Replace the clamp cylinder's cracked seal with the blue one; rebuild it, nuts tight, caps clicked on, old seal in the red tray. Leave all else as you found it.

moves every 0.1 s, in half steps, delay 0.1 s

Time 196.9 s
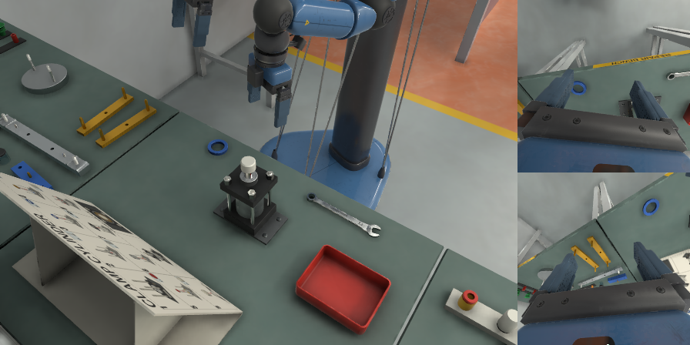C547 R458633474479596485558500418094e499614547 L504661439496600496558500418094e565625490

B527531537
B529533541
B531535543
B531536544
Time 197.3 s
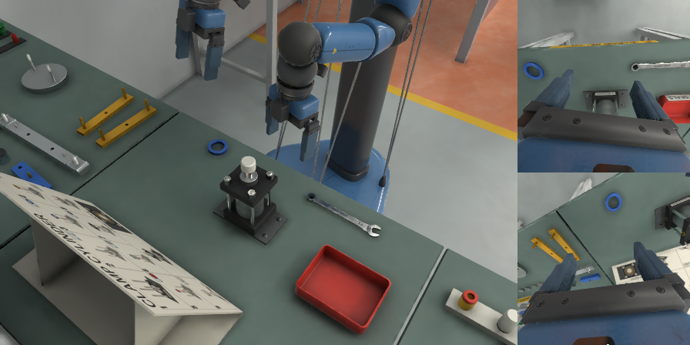C547 R467634441481597482567500426094e499614519 L517661412496600496567500426094e572625471

B531535543
B530533541
B528531539
L499498503 B524527534
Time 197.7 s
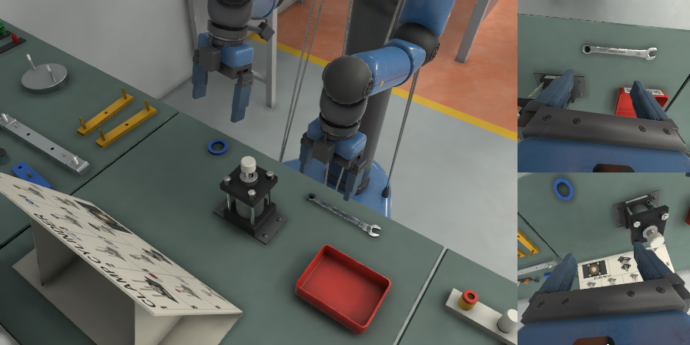C547 R481634409483597480576500435094e503613491 L535661387497600496576500435094e581625452

B520523528
B515517521
B510511514
B505505506
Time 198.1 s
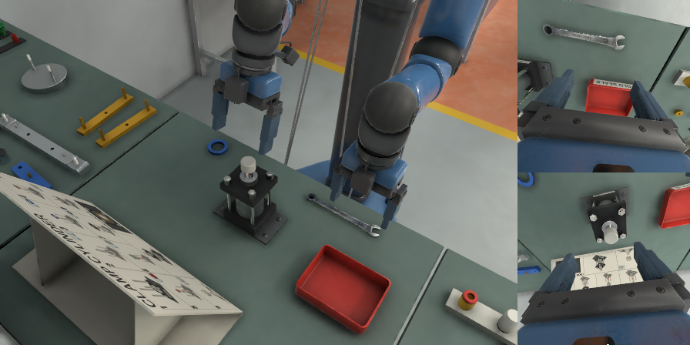C547 R491634392484597479581500441094e506613476 L546661374497600496580500441094e587625443

hold
hold
hold
hold
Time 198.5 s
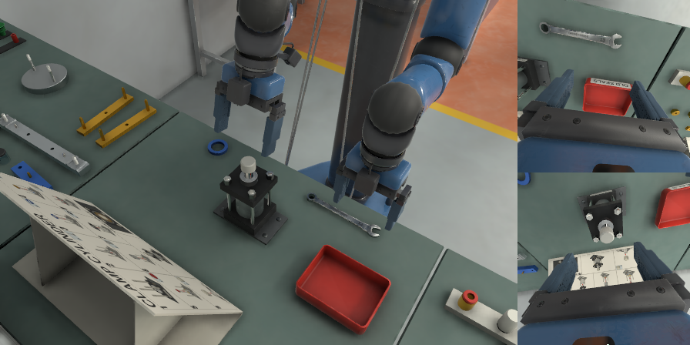C547 R491634393485597479581500441094e506614476 L546661375497600496581500441094e587625443

hold
hold
hold
hold
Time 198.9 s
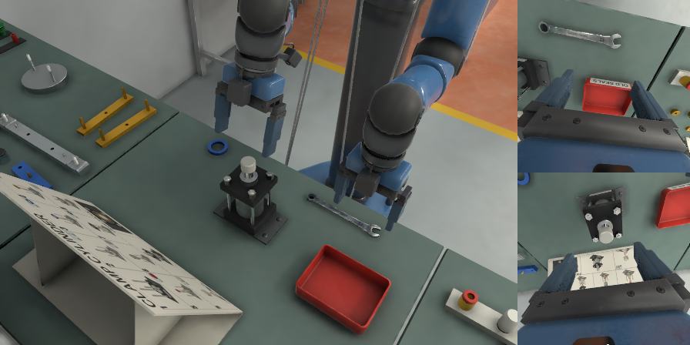C547 R491634392485597479581500441094e506614476 L546661374497600496581500441094e587625442

hold
R501490502e500492500 L500490500e500492500
R500476500e500476500 L500476500e500476500
R502464499e500464500 L500464500e500464500
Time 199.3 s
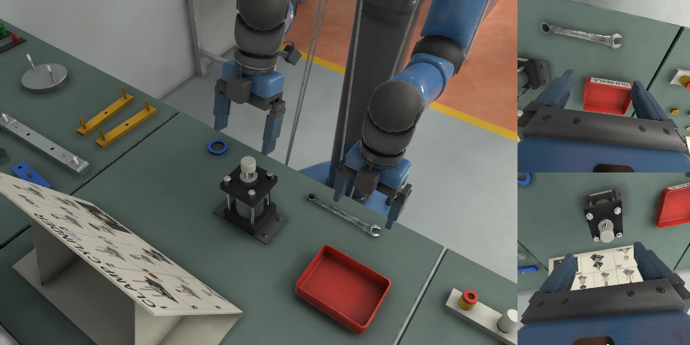C547 R491631393485597479581500441094e506611476 L546658374497600496581500441094e587622442

R500464500e500462500 L501464502e501462502
R501472502e500470500 L501472502e500470500
R499486503 L500486500e500486500
hold
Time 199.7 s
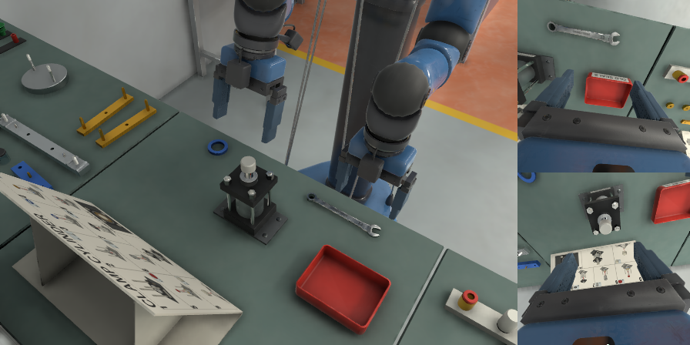C547 R491625393485597479581500441094e506605476 L546653374497600496581500441094e587616443

R499500498
hold
hold
R503514501505500497460
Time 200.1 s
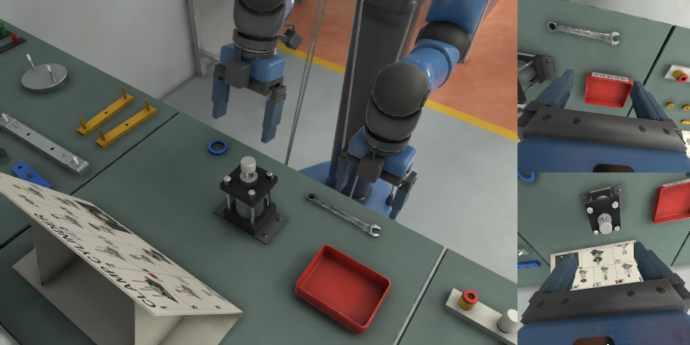C547 R491625392485597479581500441094e506605476 L546653374497600496581500441094e587616442

R504530500510500493460
R504540498512500489460
R504546495514500488500
R506552495515500490465
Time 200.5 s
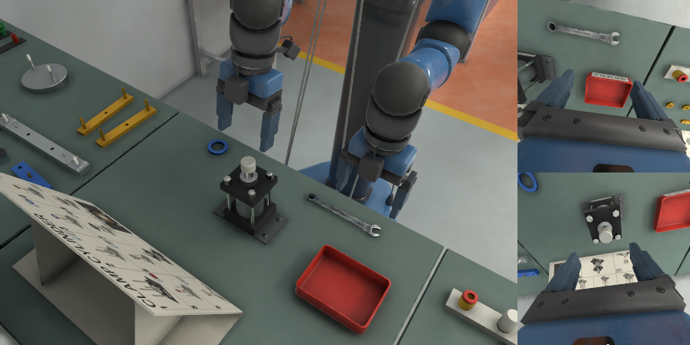C547 R492634392492599489581500441067e505603473 L546653374497600496581500441094e587616442

R504552495515500490500
R504548498509500491500
R502544499504500495500
R503536501
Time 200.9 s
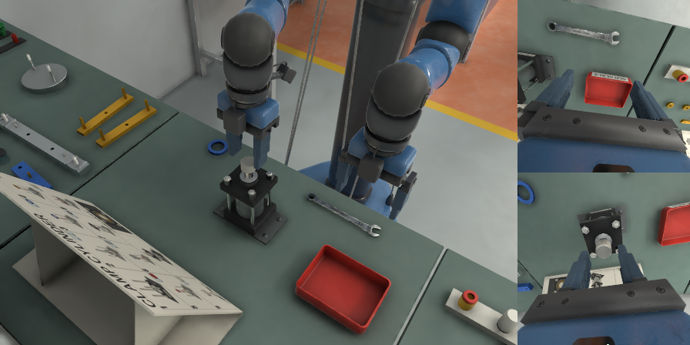C547 R493645391497600497581500441046e504602471 L546653374497600496581500441094e587616442

R501524502
R501514502500500500500
hold
hold
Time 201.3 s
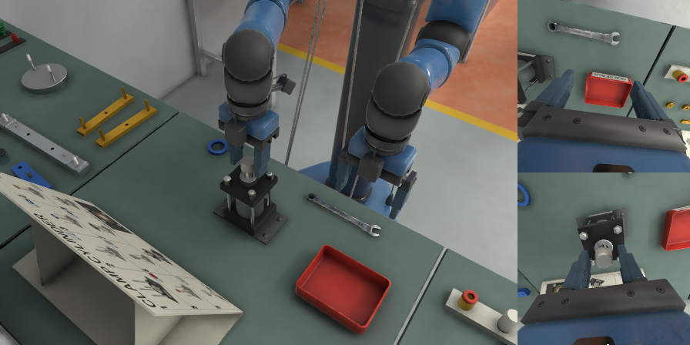C547 R493649391498600497581500441046e504602472 L546653374497600496581500441094e587616442

R500498500500500500460
R500498500500500500460
R500500500500500500460
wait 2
R500498500500500500464
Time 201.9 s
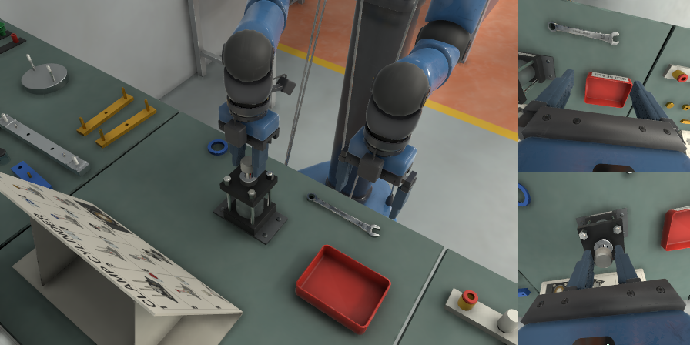C547 R493649391498600497581500441028e504602471 L546653374497600496581500441094e587616442

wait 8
R500496500
hold
hold
R500484500
R500470500
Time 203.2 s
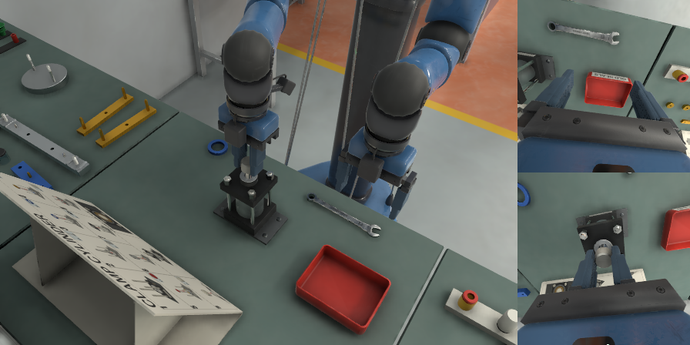C547 R493648391498600497581500441027e504602471 L546653374497600496581500441094e587616442

R500464500
R500462500
R503462501
R503464501
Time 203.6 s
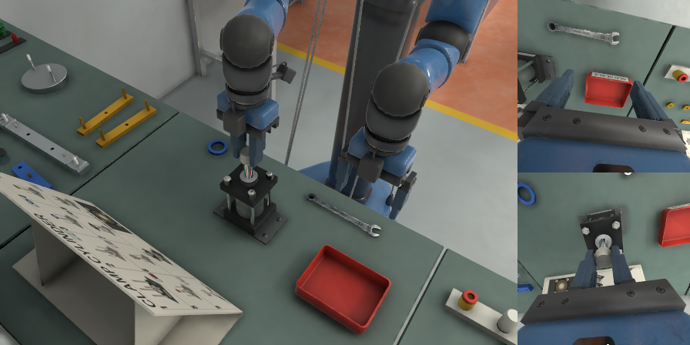C547 R493640391498600497581500441027e504601470 L546653374497600496581500441094e587616442

R501486502 L501500502
hold
hold
hold
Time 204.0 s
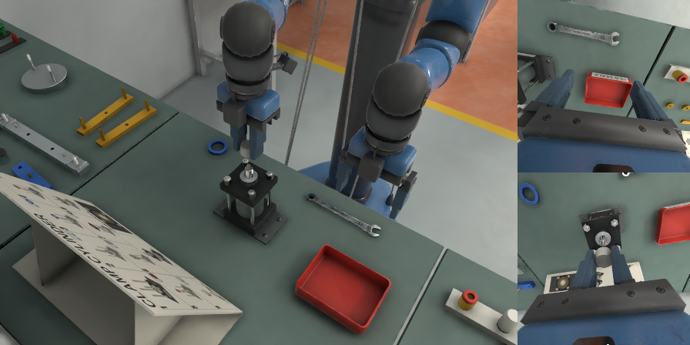C547 R493638391498600497581500441027e504601469 L546653374497600496581500441094e587616443

hold
hold
R501500502
hold
hold
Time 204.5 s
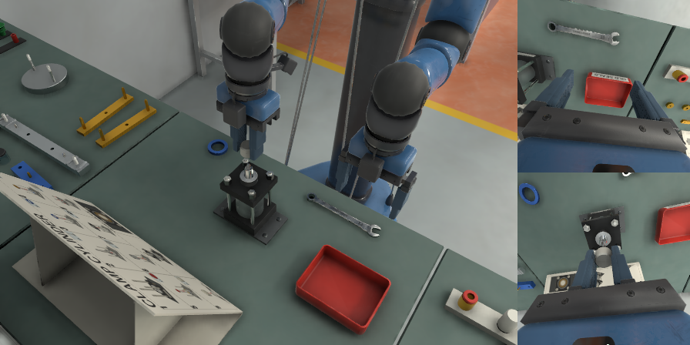C547 R493639391498600497581500441027e504601470 L546653374497600496581500441094e587616443

hold
R474502520 L476498510500516500460
R446504539 L450498521501534497460
R427516551 L429496532500548496460
R417530557 L415496540500558496460
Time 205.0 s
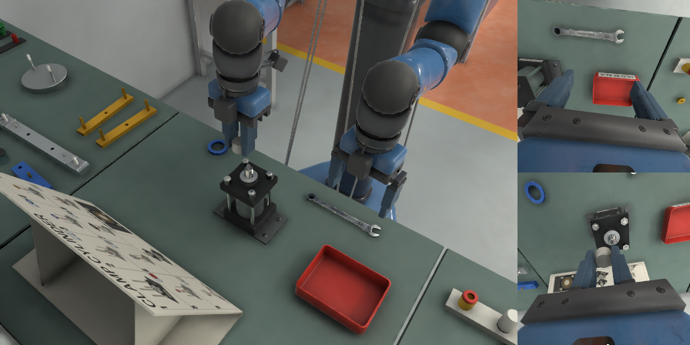C547 R485639397498600497581500441027e500604475 L539652377497600496569499428081e584616442

R416546559 L407496541503564496460
R418558556 L405496542503566496460
R418566556 L408496541502566499473
R419570557 L416498537502562499500
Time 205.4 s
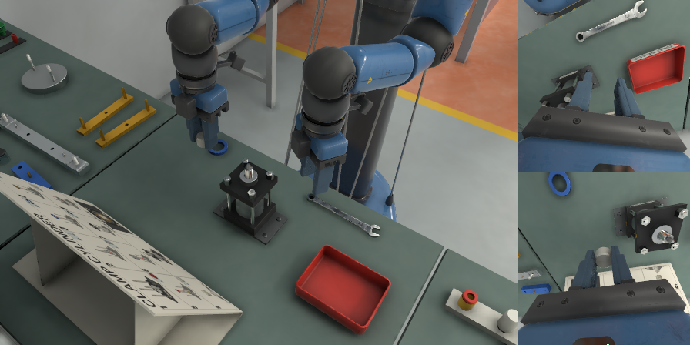C547 R466651409498600497581500441027e495609485 L518652387499600498526498403024e574613439

R421570556 L428498530502550499500
R421568556 L443496525502538499500
R420568555 L469496514502522499500
R422568554
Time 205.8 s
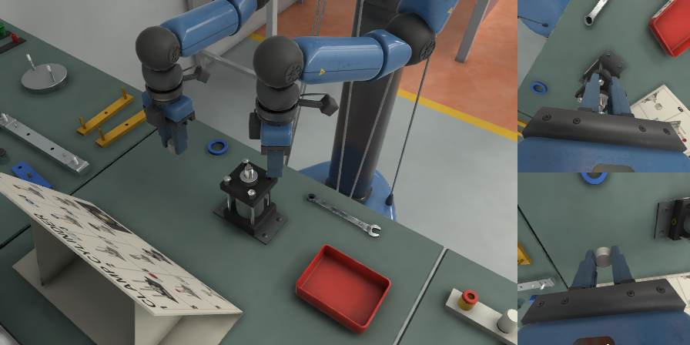C547 R448667422498600497581500441027e491611492 L503651393500600500491500400018e567610437

R429564550
R439558543
R457550529
R475538517
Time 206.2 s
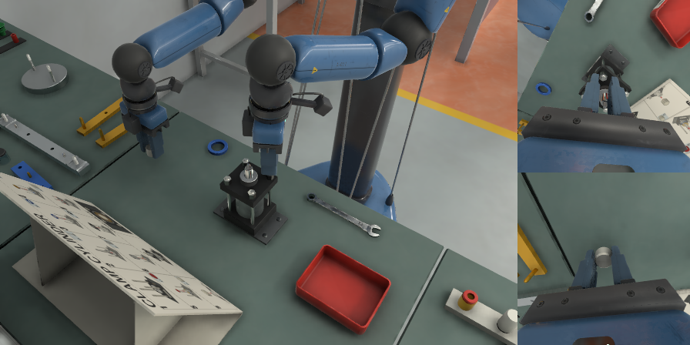C547 R433681433498600497581500441027e486610494 L503651393500600500490500401018e567610437

R488526506
R496518502
L501500502
hold
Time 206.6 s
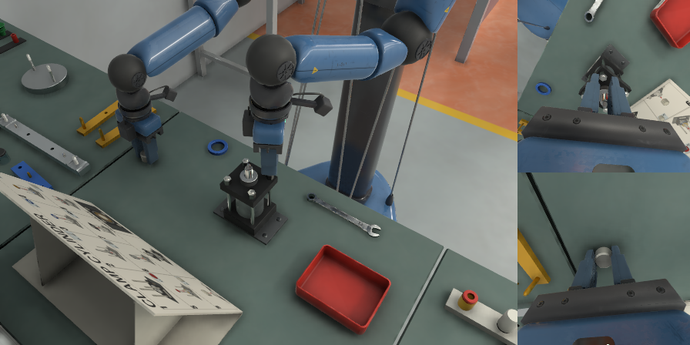C547 R431686434498600497581500441027e484609494 L503651393500600500490500401018e567610438

hold
hold
L500508500
L502518499500498500500
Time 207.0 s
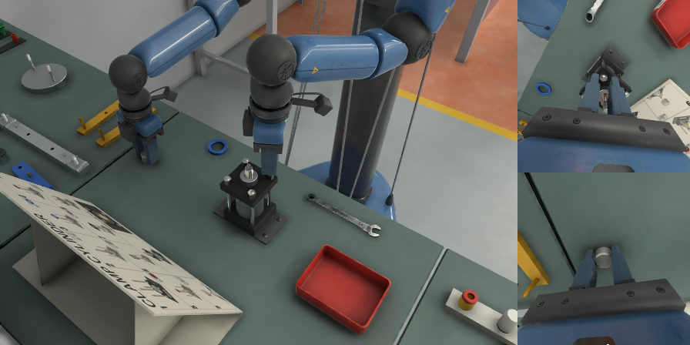C547 R431686434498600497581500441027e485609494 L503652393500600500490500401018e567610438

L503522501
L501522502
L500520500
R500500500 L500514500
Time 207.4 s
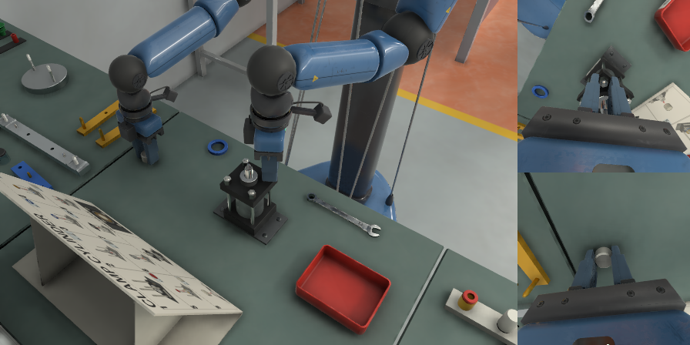C547 R431686434498600497581500441027e485609494 L503657393500600500491500400018e568611438

L498506501
hold
L500500500
L500500500501500502482
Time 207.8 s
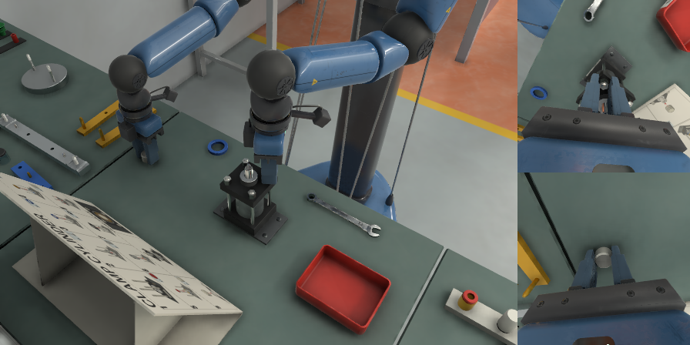C547 R431686434498600497581500441027e484609494 L503658393500600500491500400018e568611438

hold
hold
hold
hold
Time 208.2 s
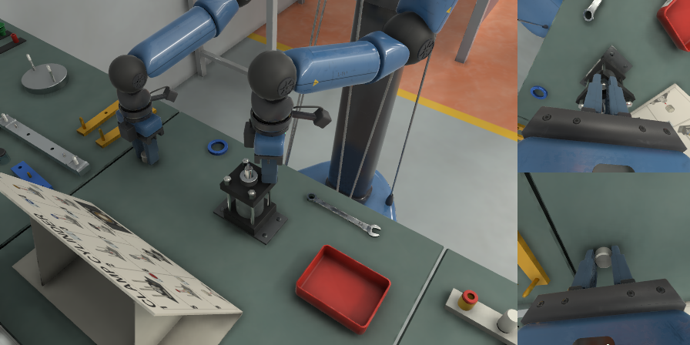C547 R431686434498600497581500441027e484609494 L503658393500600500491500400012e568611438

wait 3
R500500500500500500519 L500498500500456500500
L500498500500412500500
L500498500500400500500
L500498500500398500500
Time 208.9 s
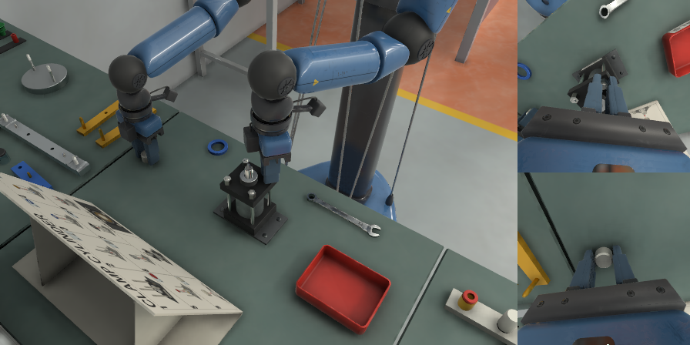C547 R431687434498600497581500441045e484609494 L503658393500600500542500409012e568611438

L500498500500398500500
L500498500500400500500
L500498500500398500500
R500498500 L500498500500406500510
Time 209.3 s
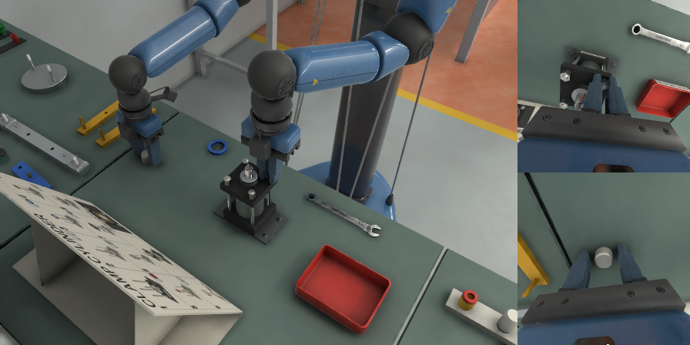C547 R431687434498600497581500441046e484609494 L503658393500600500594500466012e568611438

R500486500 L500498500500442500506
R500470500 L500498500500480500500
R501464502
R501468502
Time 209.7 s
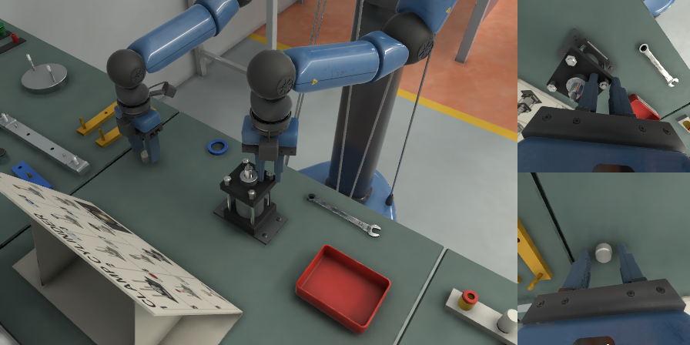C547 R431681434498600497581500441046e485610495 L503658393500600500600500491021e568611438

R500480500
hold
hold
hold
hold
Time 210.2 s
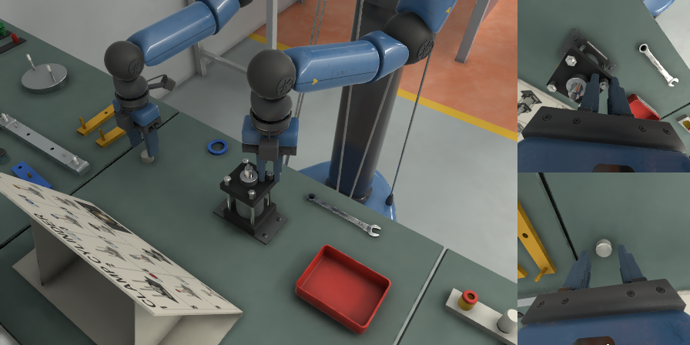C547 R431679434498600497581500441046e485610495 L503658393500600500600500491018e568611438

hold
L504500487
L508500471
L508500476
L509500486
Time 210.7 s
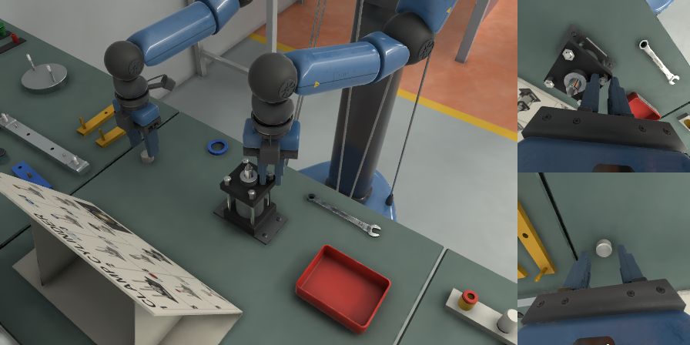C547 R431679434498600497581500441046e485610495 L503658390500600500600500491019e567610436

L519502493500500500500
L529500496
L530502502
L518500513
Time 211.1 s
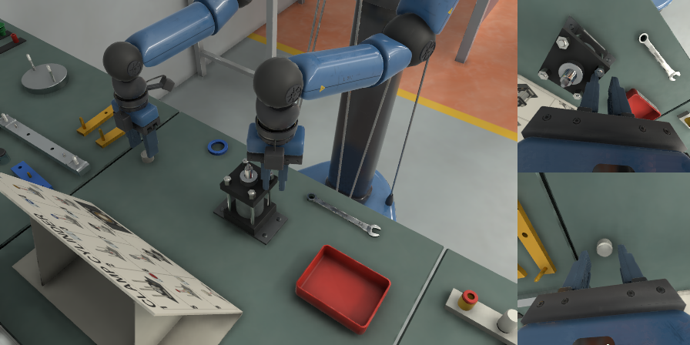C547 R431679434498600497581500441046e485610495 L507658388499600500600501491019e570611437

L511500539
L504500561
L498500548
L490500525
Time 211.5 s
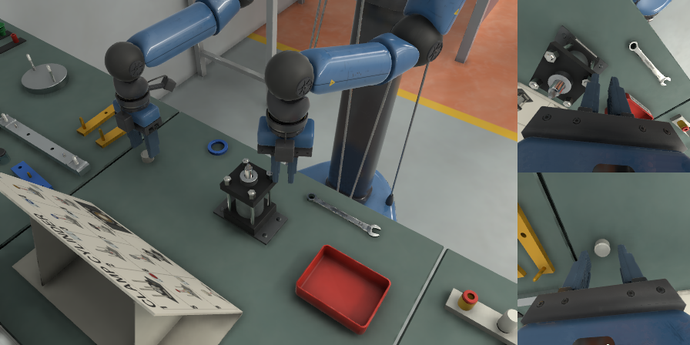C547 R431679434498600497581500441046e485610495 L510658395500600500600500491018e574613442

L480500510
L472500503
L476500497
L487500489
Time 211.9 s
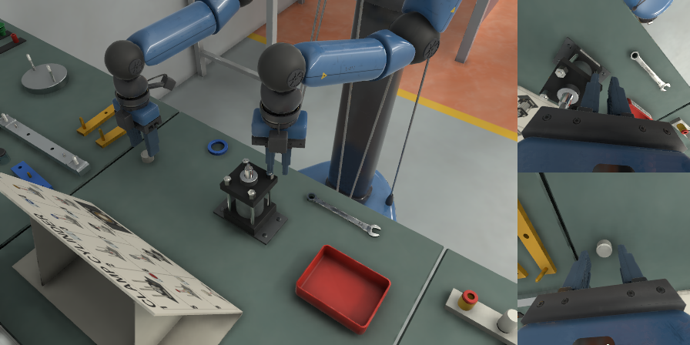C547 R431679434498600497581500441046e485610495 L506658398500600500600500491018e571612441

L492500463
L497500441
L503500453
L509500478
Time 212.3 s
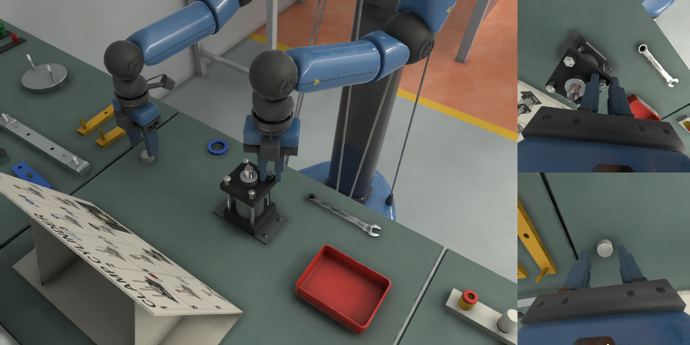C547 R431679434498600497581500441046e485610495 L503658390500600500600500490019e567610437

L520500492
R503498501 L530500498
L527500504
L515500512
